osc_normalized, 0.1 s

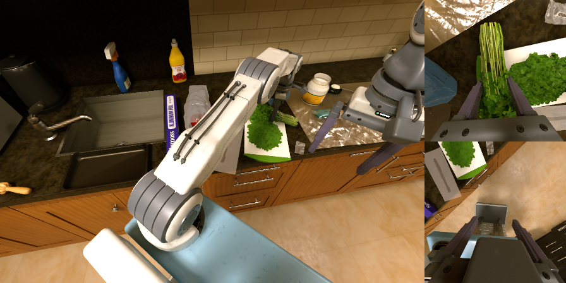R 532 -43 299, 0 0 -100, 0 -100 0, 80. L 882 172 33, 0 0 -100, -93 -36 0, 50. Camera 223 43 599, 52 36 -78, 57 -82 0

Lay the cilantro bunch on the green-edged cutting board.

[0.000, 0.000, 0.000, 0.000, 0.000, 0.000, -1.00, 0.000, 0.000, 0.000, 0.000, 0.000, 0.000, -0.24]
